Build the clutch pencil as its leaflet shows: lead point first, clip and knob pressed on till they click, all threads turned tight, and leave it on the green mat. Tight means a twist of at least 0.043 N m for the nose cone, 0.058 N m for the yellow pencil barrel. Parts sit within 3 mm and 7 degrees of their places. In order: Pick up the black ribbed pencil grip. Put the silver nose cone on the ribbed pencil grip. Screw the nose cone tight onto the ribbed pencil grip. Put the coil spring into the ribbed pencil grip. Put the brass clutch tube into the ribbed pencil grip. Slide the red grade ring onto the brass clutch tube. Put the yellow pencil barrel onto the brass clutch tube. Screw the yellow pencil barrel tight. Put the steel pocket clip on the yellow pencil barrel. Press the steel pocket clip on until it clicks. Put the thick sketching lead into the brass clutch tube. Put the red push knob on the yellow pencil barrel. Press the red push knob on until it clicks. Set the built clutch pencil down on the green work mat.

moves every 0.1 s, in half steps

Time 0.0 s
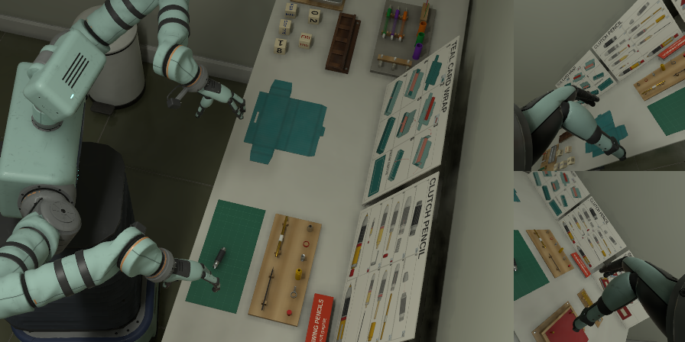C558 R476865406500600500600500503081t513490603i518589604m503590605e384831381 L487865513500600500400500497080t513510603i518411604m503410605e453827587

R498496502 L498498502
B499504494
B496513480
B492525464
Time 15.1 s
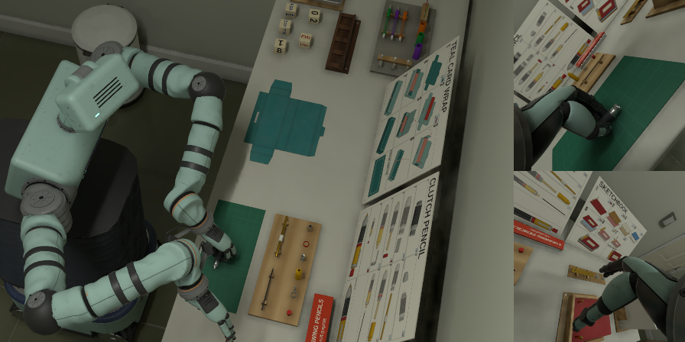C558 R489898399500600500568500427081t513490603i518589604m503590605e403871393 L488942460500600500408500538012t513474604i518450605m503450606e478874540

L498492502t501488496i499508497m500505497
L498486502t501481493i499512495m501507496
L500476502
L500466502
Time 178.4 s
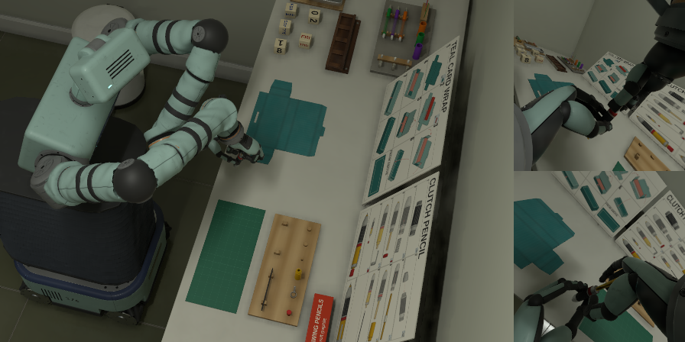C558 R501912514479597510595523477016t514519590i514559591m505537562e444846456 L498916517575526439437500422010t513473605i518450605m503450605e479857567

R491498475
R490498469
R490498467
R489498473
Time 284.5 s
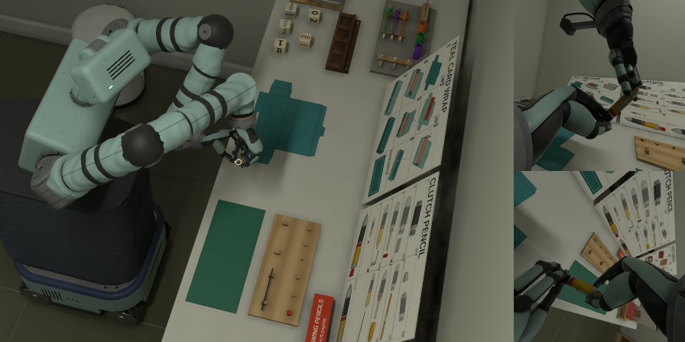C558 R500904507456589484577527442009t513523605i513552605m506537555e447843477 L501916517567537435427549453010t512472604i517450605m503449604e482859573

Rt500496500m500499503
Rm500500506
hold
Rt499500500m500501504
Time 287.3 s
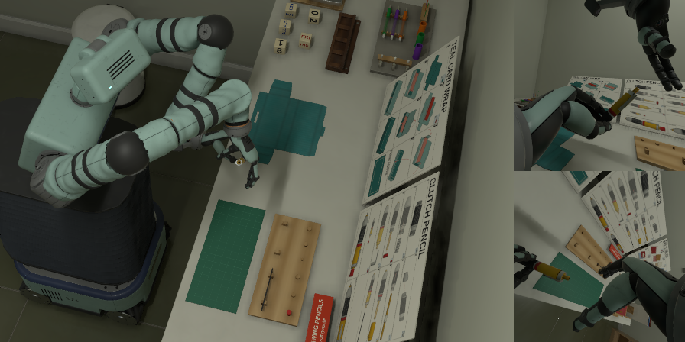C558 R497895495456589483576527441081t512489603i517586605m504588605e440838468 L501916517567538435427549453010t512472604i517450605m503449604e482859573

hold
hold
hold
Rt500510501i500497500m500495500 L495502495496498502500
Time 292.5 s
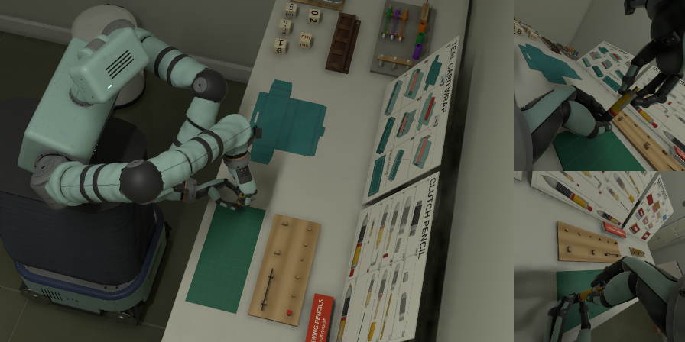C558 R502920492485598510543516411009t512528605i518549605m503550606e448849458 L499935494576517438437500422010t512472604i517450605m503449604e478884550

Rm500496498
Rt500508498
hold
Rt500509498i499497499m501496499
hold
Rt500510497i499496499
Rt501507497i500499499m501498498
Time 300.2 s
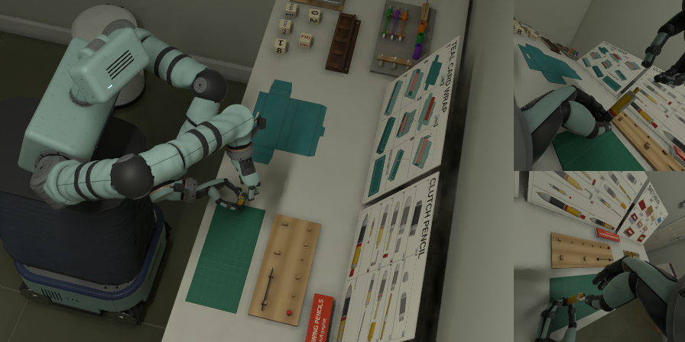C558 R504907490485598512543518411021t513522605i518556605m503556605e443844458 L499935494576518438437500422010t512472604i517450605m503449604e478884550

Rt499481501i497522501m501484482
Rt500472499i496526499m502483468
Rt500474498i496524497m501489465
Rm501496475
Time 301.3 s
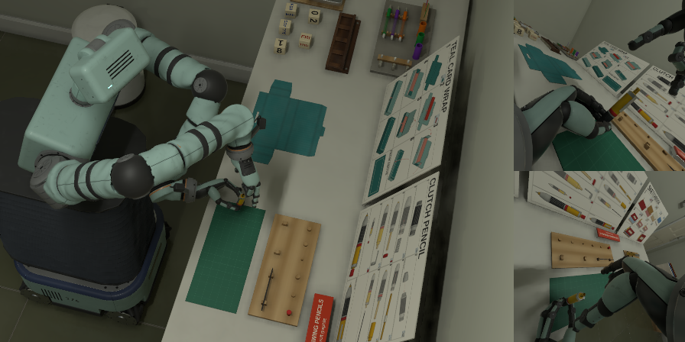C558 R504907490485598512543518411061t512489603i513589604m505536562e443844458 L499935494576518438437500422010t512472604i517450605m503449604e478884550

R500498496498498498500t500507501i499493501
R502500486497494494500t500511499i499487496
R503504472493486489500t500514494i500484490
R507508459489480487500t500513488i500487487
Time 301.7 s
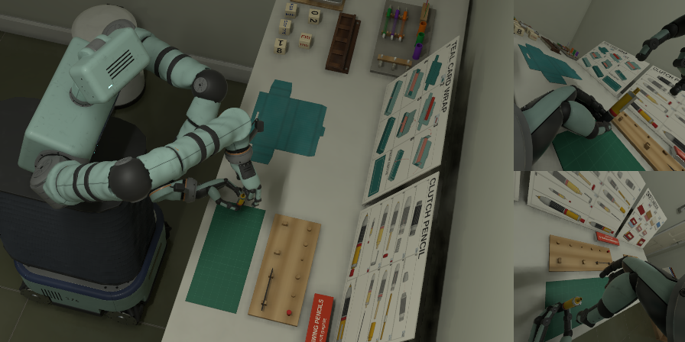C558 R505908486489599509548513413043t513500603i512575601m505536562e442845455 L499935494576518438437500422010t512472604i517450605m503449604e478884550

R511512443490472485500t500510488i501491490
R512516429490466483500t501511492i501490496 L498496502
R516522413493460487500t501510496i501490499 L497492506
R520524400497456494500t501510498i501488500 L496488514
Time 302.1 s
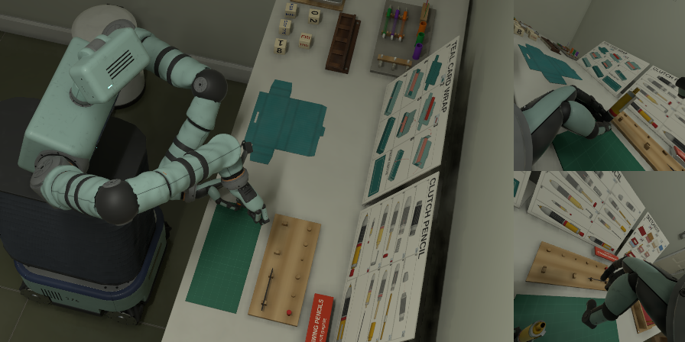C558 R509912470499600501569501428023t513514591i514562592m505536562e435848442 L499934494576518438437500422010t512472604i517450605m503449604e478883550

R520524396498454498500t501511499i501495500 L497480524502500500500
R523524394500452500500t501508500i501495500 L498470534504500502500
R523524394500452498500 L496460548504498504500e503446527
R520526400500456498500t500498500 L497452556502498504500e493426527
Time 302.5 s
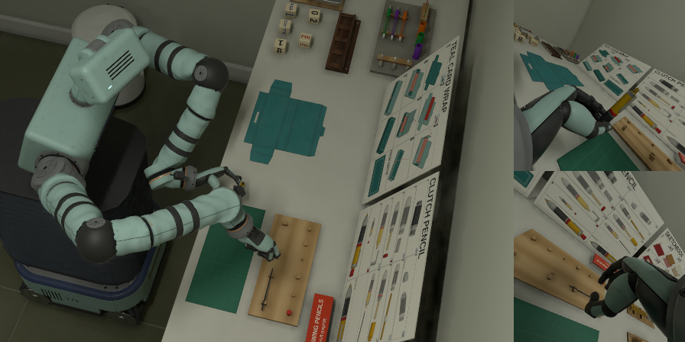C558 R514918447499600500590501457009t515524591i515555592m505536562e426859425 L498929501576520438437500422010t512472604i517450605m503449604e479874554

R515532421500466498500i500495498m500500499 L497450560504500504500e490424535
R512540447500476498500t500500499i500499500m501500500 L497450558504500504500
R505542474500488498500t500500499i500499500 L498456550504498504500
R501544494t500504499i500498499m500500499 L499468540t504478491
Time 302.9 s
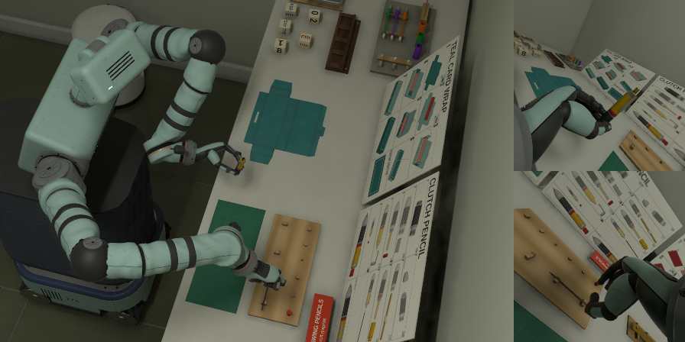C558 R517926434499600500597501475010t514522590i515553591m505536562e424866420 L498920512575524438436500423010t512472604i517450605m503449604e477859563

R498532502500500500500t500501500i500501500m500500501 L499476528
R498516502t500502500i500499499m499500500 L498484516502498500500
R498506502t500501501i499502501m500500501 L499490508
Ri500501501
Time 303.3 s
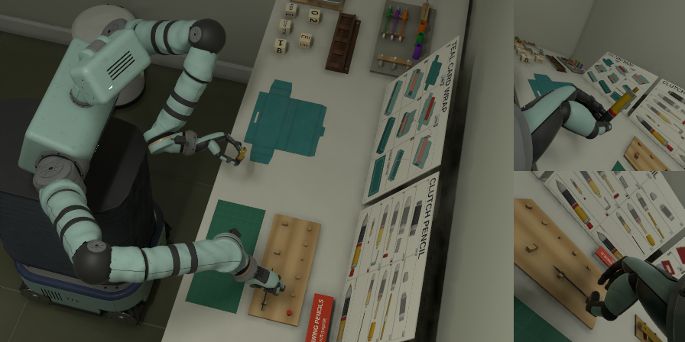C558 R517933433499600500597501476007t514525590i515553591m505536562e425868420 L498916517575526439437500422010t512472604i517450605m503450604e477856567

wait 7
L498498504
hold
hold
R500502502
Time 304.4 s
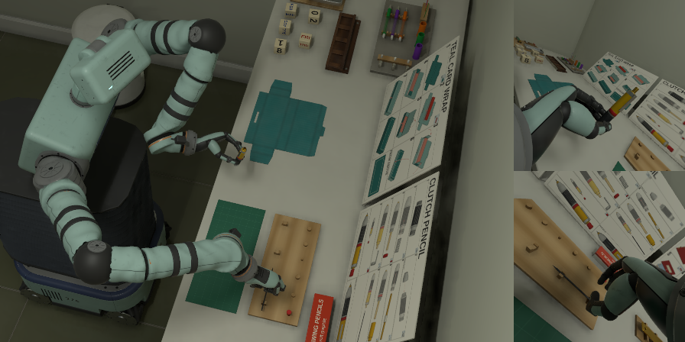C558 R517933433500600500597501476008t514525591i515554592m505536562e425868420 L498916517575526440437500422010t512472604i517450605m503450604e477856566

R500512502
R500524502498498500500
R500532502
R500530502
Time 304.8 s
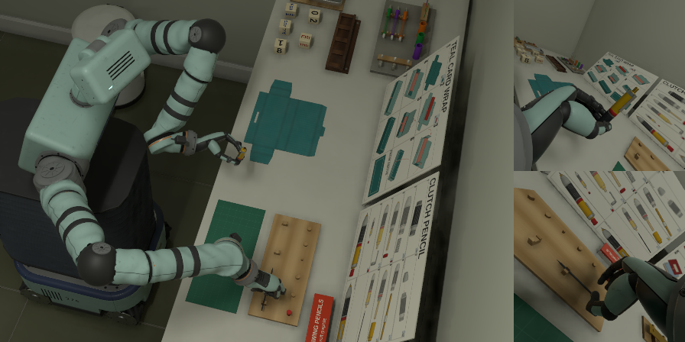C558 R518939433499600500597500477008t514525591i515554592m505536562e426870420 L498916517575526440437500422010t512472604i517450605m503450604e477856566

R498526502500500498500
R498518502
R498512502
hold
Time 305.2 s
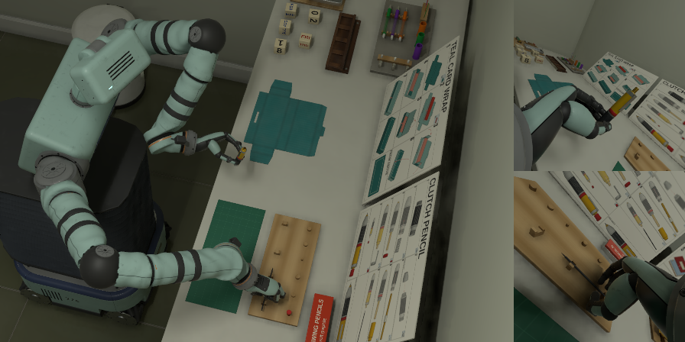C558 R518944433500600500597500477008t514525591i515554592m505536562e427873419 L498916517575526440437500422010t512472604i517450605m503450604e477856566

hold
hold
R498498502t500505500i500495500
hold
Ri500495500
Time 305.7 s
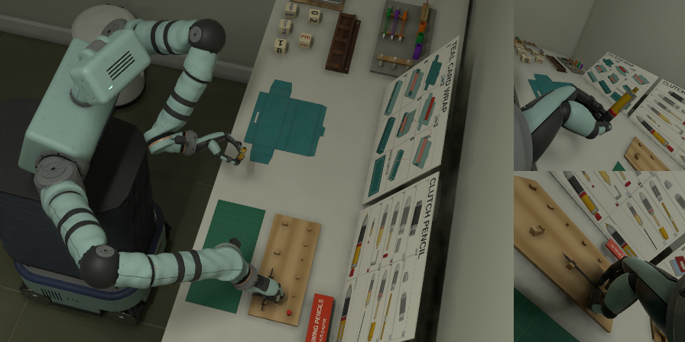C558 R518944433500600500597500477003t514528591i515550592m505536562e427873419 L498916517575526440437500422010t512472604i517450605m503450604e477856566

Ri500495500
Rt500502500i501495500
Rt500502500i501495500
Rt500503500i501496499
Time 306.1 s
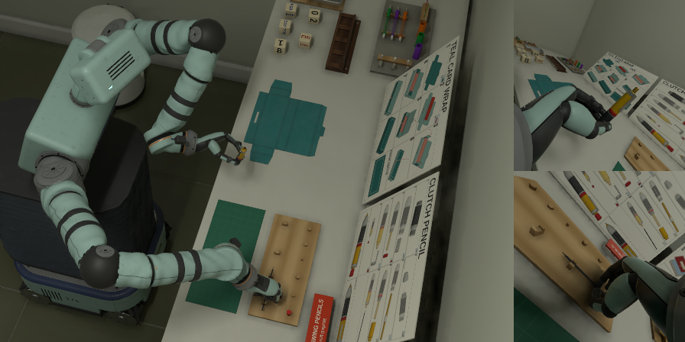C558 R518944433500600500597500477000t514531591i516545592m505536562e427873419 L498916517575526440437500422010t512472604i517450605m503450604e477856566

Rt500504500
Rt500501499
Rt501501498i500498498m500500498
Rt500501499i500497499m500500497
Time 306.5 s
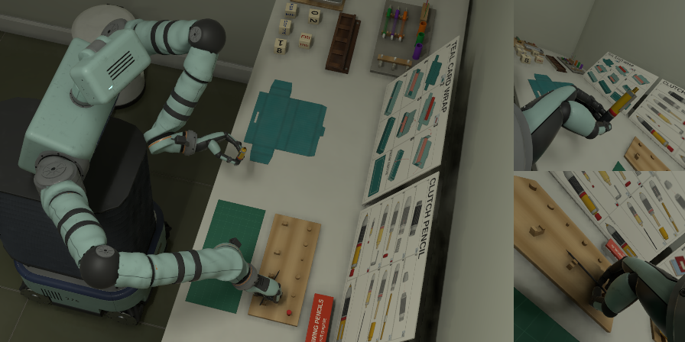C558 R518944433500600500597500477000t515533590i516543591m505536561e427873419 L498916517575526440437500422010t512472604i517450605m503450604e477856566

hold
Rm500500498
Rt500502499m500500498
hold
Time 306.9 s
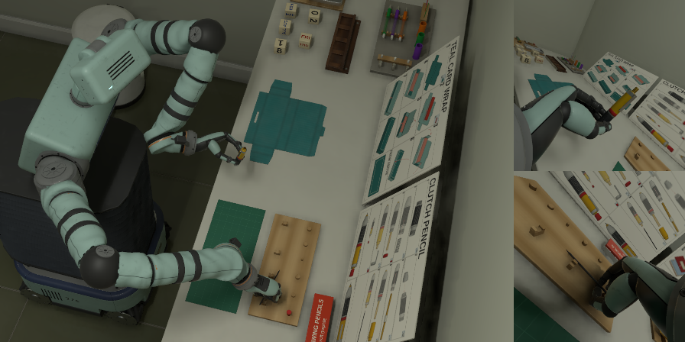C558 R518944433500600500597500477000t514533590i516541591m506536558e427873419 L498916517575526440437500422010t512472604i517450605m503450604e477856566

hold
R498500504
R498502504
hold
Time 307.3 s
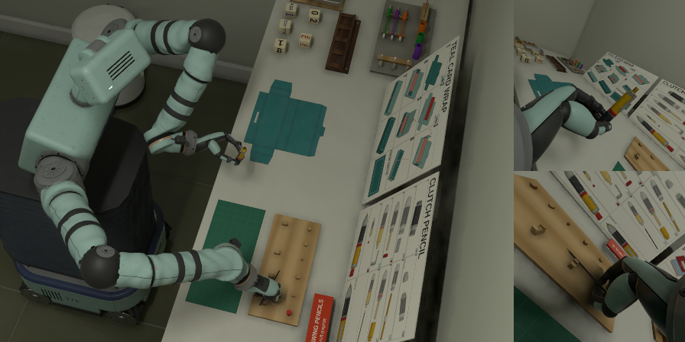C558 R518945433500600500597500477000t514533590i516542591m506536558e428873419 L498916517575526440437500422010t512472604i517450605m503450604e477856566

hold
hold
Ri500499499
Rt500498500i499504500m500500502
Rt501494501i499510500m500499503
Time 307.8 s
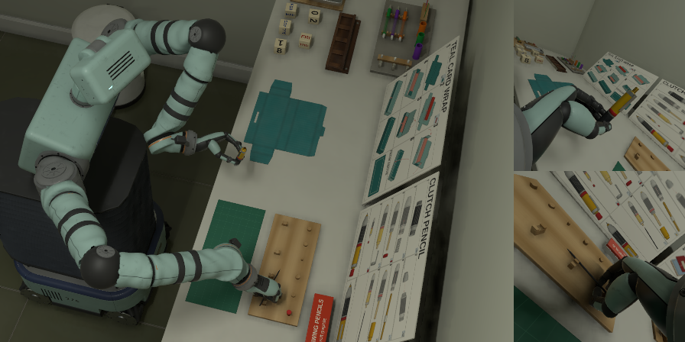C558 R518945433500600500597500477000t514532590i516544591m506536559e428873419 L498916517575526440437500422010t512472604i517450605m503450604e477856566

Rt500492501i498511500
Rt500494500i499508500m500500502
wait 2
Rm500501501
hold
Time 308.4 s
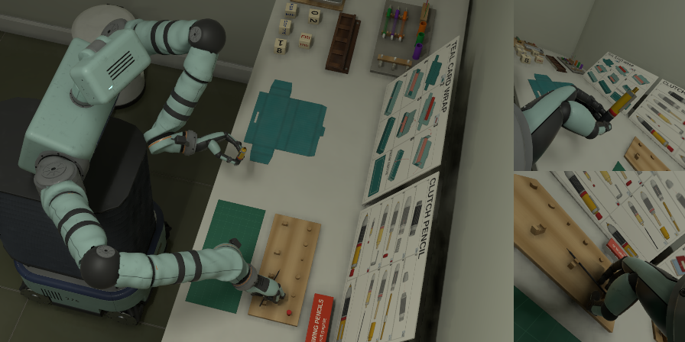C558 R518945433500600500597500477007t514525590i515553591m506536562e428873419 L498916517575526440437500422010t512472604i517450605m503450604e477856566

hold
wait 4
R500494502500506500500e513494510
R502494504500512500500e519494512
R504492504498518500500 L500496504
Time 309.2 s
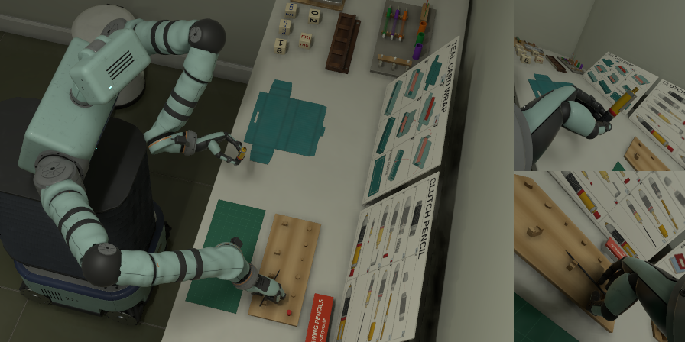C558 R518944433500600500596500472007t514525590i515553591m506537562e429872421 L498916517575526440437501422010t512472604i517450605m503450604e477856566

R504492504498520500500 Lt502478491
R503492506500518500500
R502492504500514500500
R500494504500508500500
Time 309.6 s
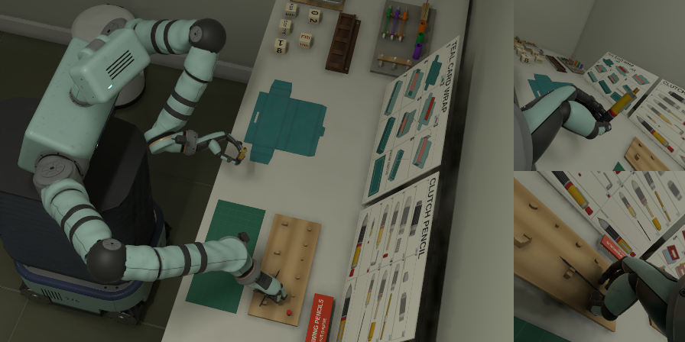C558 R519944434500600500591500460007t514525590i515553591m506537562e431871422 L498916517575526440437500422010t511472604i517450605m503449604e477856567

hold
hold
R498496502
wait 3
Rt500505500i500495500
hold
